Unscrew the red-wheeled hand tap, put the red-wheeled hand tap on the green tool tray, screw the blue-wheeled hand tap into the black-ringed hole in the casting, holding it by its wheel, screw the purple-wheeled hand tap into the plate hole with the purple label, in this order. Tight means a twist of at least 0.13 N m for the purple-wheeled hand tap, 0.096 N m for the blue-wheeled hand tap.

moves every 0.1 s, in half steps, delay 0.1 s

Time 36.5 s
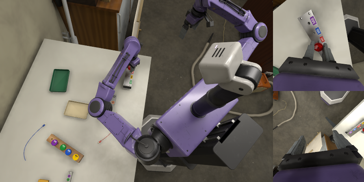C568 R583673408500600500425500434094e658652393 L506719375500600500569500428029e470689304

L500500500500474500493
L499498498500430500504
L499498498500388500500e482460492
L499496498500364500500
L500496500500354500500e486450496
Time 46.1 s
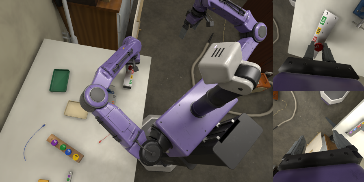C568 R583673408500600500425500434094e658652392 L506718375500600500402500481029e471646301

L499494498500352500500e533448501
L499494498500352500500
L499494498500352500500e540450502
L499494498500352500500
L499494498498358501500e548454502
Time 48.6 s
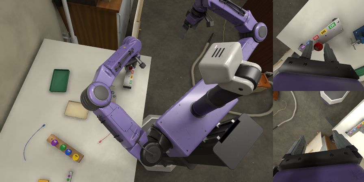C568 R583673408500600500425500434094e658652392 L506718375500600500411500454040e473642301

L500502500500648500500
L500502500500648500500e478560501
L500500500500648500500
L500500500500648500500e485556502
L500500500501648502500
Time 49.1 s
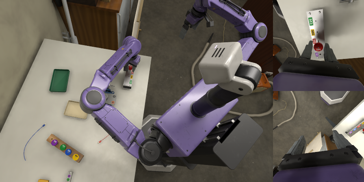C568 R583673408500600500425500434094e658652392 L506718375500600500416500554040e468653301

L499502498501648502500e489554502
L500500500500648500500
L500502500500648500500e495554503
L500500500500648500500e496556505
L500502500500648500500
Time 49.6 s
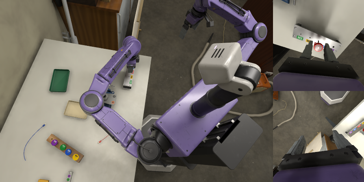C568 R583673408500600500425500434094e658652392 L506718375500600500504500600040e466663301

L500500500500648500500e500552504
L500502500500648500500e506556506
L500502500501648502500
L500498500500648500500e506550503
L499502498500648500500
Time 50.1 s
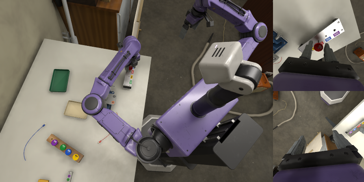C568 R583673408500600500425500434094e658652392 L506718375500600500589500546040e466675302

L501502497500648500500e512556505
L500500500500648500500
L500500500500648500500e520558507
L500500500500622500500
L500502500500578500500
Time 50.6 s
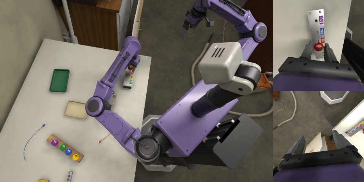C568 R583673408500600500425500434094e658652392 L506718375500600500585500447040e468685303

L500502500500536500484
hold
hold
L500500500
L500500500500474500500
L500498500500430500493
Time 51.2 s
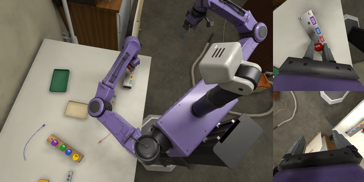C568 R583673408500600500425500434094e658652392 L506718375500600500569500428029e470689304

L500498500500388500504e486460496
L500496500500364500500
L500496500500354500500e485448495
L500494500500352500500
L500494500500352500500e492448498
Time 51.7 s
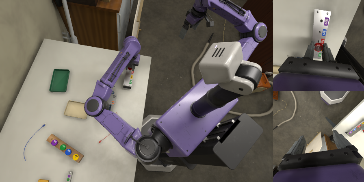C568 R583673408500600500425500434094e658652393 L506718375500600500599500489029e467681303

L500494500500352500500
L500494500500352500500e495448499
L500494500500352500500
L499494498498352501500e498446497
L499494498498350501500
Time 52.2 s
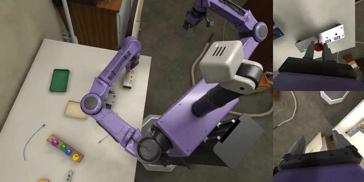C568 R583673408500600500425500434094e658652393 L506718375500600500559500580029e465671302

L499494498498350501500e505444497
L499494498500352500500
L499494498500352500500e508450498
L499494498500352500500
L499494498498352501500e513446499
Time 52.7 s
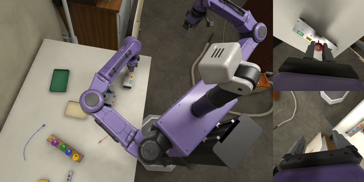C568 R583673408500600500425500434094e658652392 L506718375500600500460500592029e466660301

L499494498498352501500
L499494498498352501500e519446501
L499494498500352500500
L499494498500352500500e522446499
L499494498500352500500
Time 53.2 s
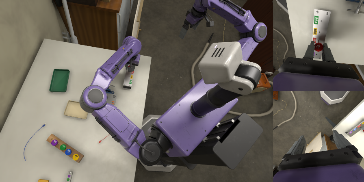C568 R583673408500600500425500434094e658652393 L506718375500600500401500512029e469649301

L499494498500350500500e531446501
L499494498500350500500
L499494498500352500500e538448501
L499494498498352501500e540448502
L499494498498352501500
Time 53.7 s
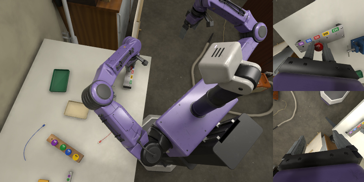C568 R583673408500600500425500434094e658652393 L506718375501600500440500420029e475638301

L499494498499352503500e550448503
L499494498501376502500
L499494498501420502500
hold
hold
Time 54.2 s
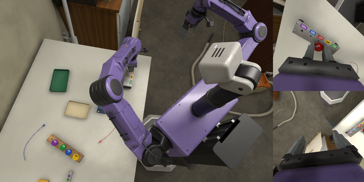C568 R583673408500600500425500434094e658652393 L506718375500600500528500404029e484629301

hold
hold
L500494500500500500511
hold
hold
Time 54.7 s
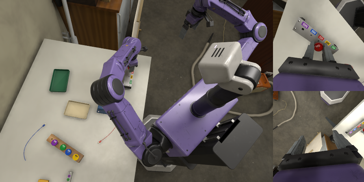C568 R583673408500600500425500434094e658652392 L506718375500600500533500406040e485628301

hold
L500502500500508500500
L499502498500548500500e481516499
L501502497500592500500e464532498
L499502498500628500500
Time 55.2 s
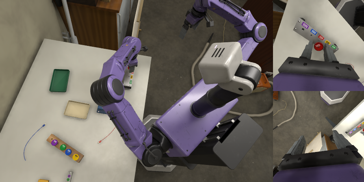C568 R583673408500600500425500434094e658652393 L506717375500600500527500404040e484629301

L500502500500642500500e452552498
L498500501500646500500
L500500500500648500500e458556499
L500500500500648500500
L500500500500648500500e465558500
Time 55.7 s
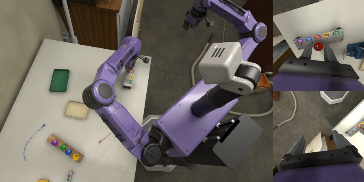C568 R583673408500600500425500434094e658652393 L506717375500600500437500422040e475638301

L500500500500648500500
L500500500500648500500e472558500
L500502500500648500500
L500502500500648500500e479556500
L499502498500648500500
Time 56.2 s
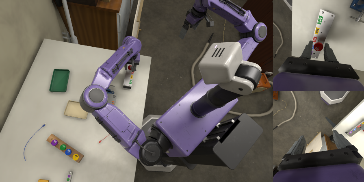C568 R583673408500600500425500434094e658652392 L506717375500600500401500515040e469649301

L500500500500648500500e485558502
L500500500500648500500
L500500500500648500500e489558502
L500502500500648500500
L500502500500648500500e495558503
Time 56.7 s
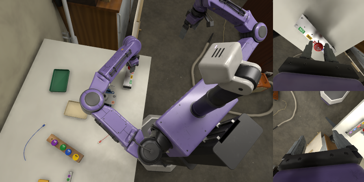C568 R583673408500600500425500434094e658652393 L506718375500600500463500593040e466660301

L500502500500648500500
L500500500500648500500e498554504
L500500500502648499500
L500500500502648499500e505556504
L500500500500648500500
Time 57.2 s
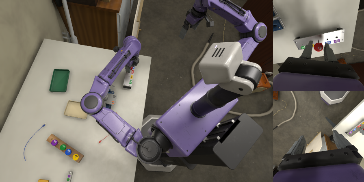C568 R583673408500600500425500434094e658652392 L506718375500600500562500579040e466671302

L499502498501648502500e510556506
L500502500500648500500
L500502500500648500500e511554503
L500500500500648500500
L500500500500640500500e517552506
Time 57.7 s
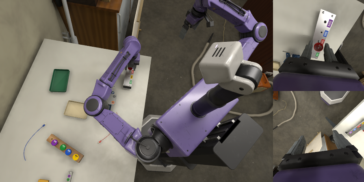C568 R583673408500600500425500434094e658652393 L506718375500600500599500486040e467681303

L500500500500602500500
L500500500500558500484
hold
hold
hold
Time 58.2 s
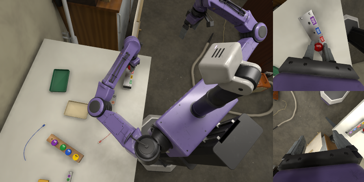C568 R583673408500600500425500434094e658652392 L506718375500600500569500428029e470688304

L500500500500490500493
L500500500500452500504
L500498500500408500500e488468495
L500498500500372500500
L500496500500358500500e486450496
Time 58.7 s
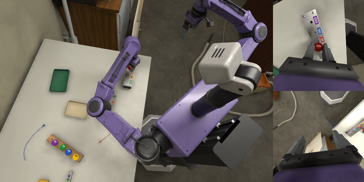C568 R583673408500600500425500434094e658652393 L506718375500600500582500443029e469686303

L499496498500354500500
L499496498500352500500e488448495
L499494498500352500500
L500494500498352501500e492446498
L500494500498352501500
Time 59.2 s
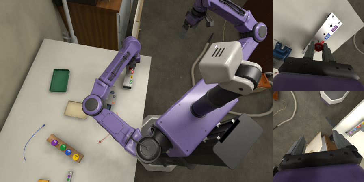C568 R583673408500600500425500434094e658652393 L506718375500600500591500540029e466676302

L500494500500350500500e499446498
L499494498500350500500
L499494498500352500500e501444495
L499496498500352500500e505442497
L499496498498352501500e508446498
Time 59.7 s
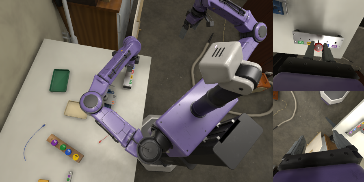C568 R583673408500600500425500434094e658652393 L506718375500600500511500599029e465665301

L499496498498352501500
L499496498498352501500e513446499
L499496498500352500500
L499496498500352500500e515450498
L499496498500352500500
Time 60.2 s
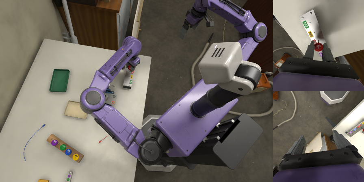C568 R583673408500600500425500434094e658652392 L506718375500600500420500560029e467654301

L499496498500352500500e523446500
L499496498500350500500
L499496498500350500500e529446502
L499496498500352500500
L499496498500352500500e536448502
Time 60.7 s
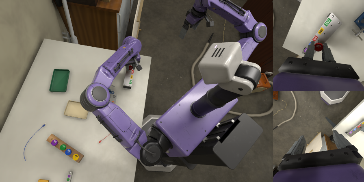C568 R583673408500600500425500434094e658652392 L506718375500600500408500460029e472643300

L499496498500352500500
L499496498500352500500e543450503
L499496498500352500500
L499496498500360500500e546454503
L499496498498398501500
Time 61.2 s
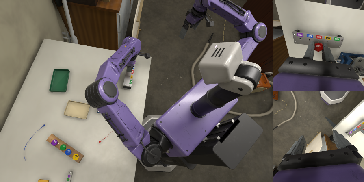C568 R583673408500600500425500434094e658652393 L506718375500600500488500401029e480632301

L499496498498442501500
hold
hold
hold
hold
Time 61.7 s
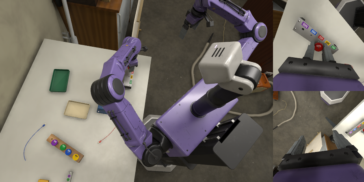C568 R583673408500600500425500434094e658652393 L506718375500600500533500406029e485628301

L499496498500500500511
hold
hold
L500500500
L500500500500526500500
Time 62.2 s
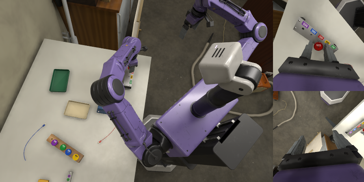C568 R583673408500600500425500434094e658652393 L506717375500600500533500406040e485628301

L500500500500570500500e474524499
L500500500500612500500
L500500500500638500500e452550498
L500500500500646500500
L500502500500648500500e455556499
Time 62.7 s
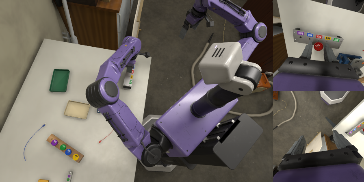C568 R583673408500600500425500434094e658652392 L506717375500600500474500403040e480632301

L500502500500648500500
L500502500500648500500e462558499
L500500500500648500500
L500500500500648500500e469558499
L500500500500648500500
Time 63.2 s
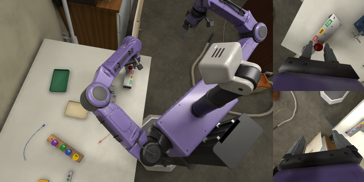C568 R583673408500600500425500434094e658652393 L506717375500600500403500474040e472643301

L500502500500648500500e477556500
L500502500500648500500e479558500
L500502500500648500500
L500500500500648500500e487554501
L499500498500648500500
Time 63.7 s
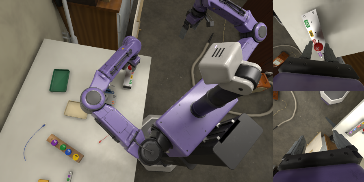C568 R583673408500600500425500434094e658652393 L506718375500600500429500570040e467655301

L499500498500648500500e489558502
L500500500500648500500
L500502500500648500500e496558505
L500502500500648500500
L500502500502648499500e499552503
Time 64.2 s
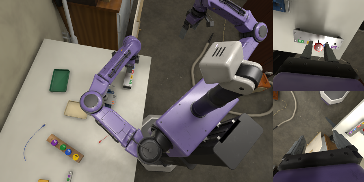C568 R583673408500600500425500434094e658652393 L506718375500600499525500597040e466665302

L500500500502648499500e501552502
L500502500500648500500e504554502
L500500500500648500500e506552503
L500500500500648500500e509552504
L500500500500648500500
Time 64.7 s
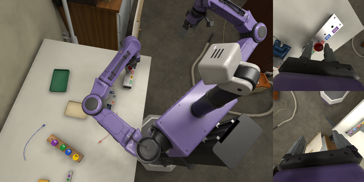C568 R583673408500600500425500434094e658652392 L506718375500600500596500527040e466676302

L500502500500648500500e514554504
L500502500500648500500
L500502500500622500500e516548504
L500500500500578500500
L502500499500536500484
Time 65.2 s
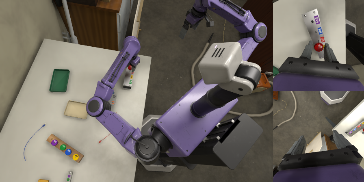C568 R583673408500600500425500434094e658652393 L506718375500600500576500435040e469686303

hold
hold
hold
L500500500500474500493
L500498500500430500504e491478496
L500498500500388500500
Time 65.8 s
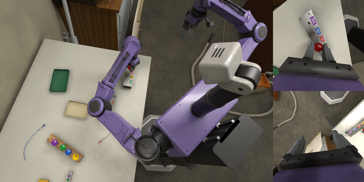C568 R583673408500600500425500434094e658652393 L506718375500600500571500429029e470688304

L500496500500364500500e484454493
L500496500500354500500
L500494500500352500500e488446495
L499494498500352500500
L499494498498352501500e491442496
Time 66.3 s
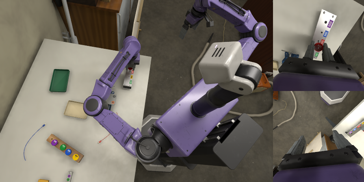C568 R583673408500600500425500434094e658652393 L506718375500600500599500510029e467679302

L499494498498352501500
L499494498498352501500e498444497
L500494500500352500500
L500494500501352502500e502446496
L500494500499352503500e505444497
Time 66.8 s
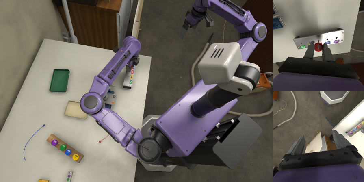C568 R583673408500600500425500434094e658652392 L506718375501600500541500591029e465668301

L499494498498352501500
L499494498500350500500e508446498
L499494498500350500500
L499494498500352500500e513448499
L499494498500352500500
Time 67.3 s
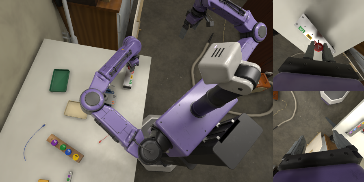C568 R583673408500600500425500434094e658652392 L506718375500600500442500581029e467657301

L499494498500352500500e518448499
L499494498500352500500
L499494498500352500500e523448500
L499494498500352500500
L499494498500352500500e531446501
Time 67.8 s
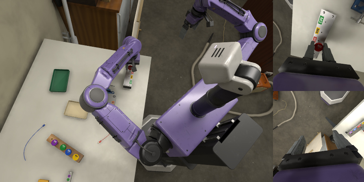C568 R583673408500600500425500434094e658652393 L506718375500600500400500491029e470646300

L499494498500352500500
L499494498500350500500e538448501
L499494498500350500500
L499494498500352500500e546450503
L499494498500352500500
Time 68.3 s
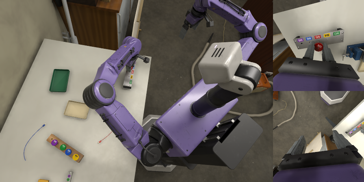C568 R583673408500600500425500434094e658652393 L506718375500600500458500409029e477635301

L499494498498378501500e544460504
L499494498499420503500
hold
hold
L499496498500498500500
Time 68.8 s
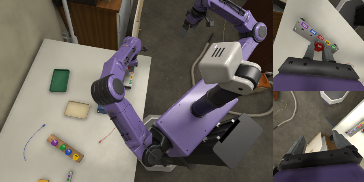C568 R583673408500600500425500434094e658652393 L506718375500600500532500405029e485628301

hold
L500496500500500500511
hold
L499496498
hold
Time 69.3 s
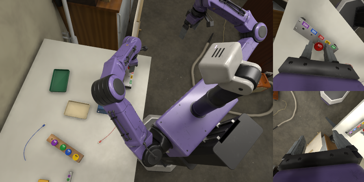C568 R583673408500600500425500434094e658652393 L506717375500600500533500406040e485628301

L500500500500508500500
L500500500500546500500
L502500499500592500500e464532498
L502502499500628500500
L499502498500644500500e447554496
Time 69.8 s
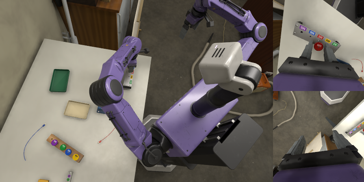C568 R583673408500600500425500434094e658652393 L506717375500600500504500400040e483629301

L498502501500648500500
L498500501500648500500e455556499
L500500500500648500500
L500500500500648500500e465556500
L500500500500648500500
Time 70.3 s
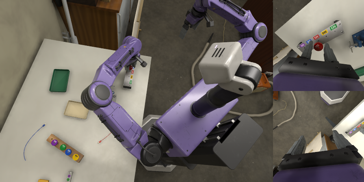C568 R583673408500600500425500434094e658652393 L506717375500600500416500445040e474640301

L500500500500648500500e473558502
L500500500500648500500
L500502500500648500500e479558503
L500502500500648500500
L500502500500648500500e486556504
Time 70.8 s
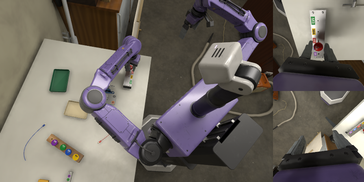C568 R583673408500600500425500434094e658652393 L506717375500600500411500545040e468651301

L499500498501648502500e488556503
L499500498501648502500
L500500500501648502500e493554504
L500502500500648500500
L500502500500648500500e498554504
